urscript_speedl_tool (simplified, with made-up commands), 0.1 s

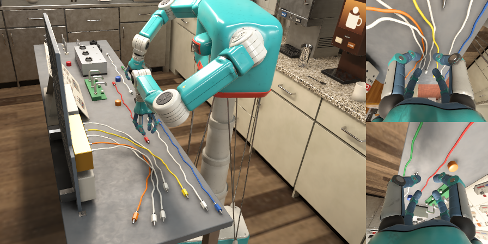R -211 749 1628, -19 97 15, -98 -17 -12, 37, tips 0 -25 123, 26 0 123, 0 25 123, -25 0 123. L -100 750 1141, 12 97 -22, 33 18 93, 37, tips 0 25 123, 26 0 123, 0 -25 123, -25 0 123. Base. Camera 881, 3 52 85, 100 -6 0

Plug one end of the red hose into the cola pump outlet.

right: speedl(in_tool([0.000, 0.000, 0.000, 0.00, 0.00, 0.00]), a=5)
right: rq_move(180)
right: set_thumb([0.000, 0.000, 0.000])
right: set_index([0.000, 0.000, 0.000])
right: set_middle([0.000, 0.000, 0.000])
right: set_ring([0.000, 0.000, 0.000])
left: speedl(in_tool([0.000, 0.000, 0.000, 0.00, 0.00, 0.00]), a=5)
left: rq_move(181)
left: set_thumb([0.000, 0.000, 0.000])
left: set_index([0.000, 0.000, 0.000])
left: set_middle([0.000, 0.000, 0.000])
left: set_ring([0.000, 0.000, 0.000])
set_base([-0.022, 0.011, -0.26])
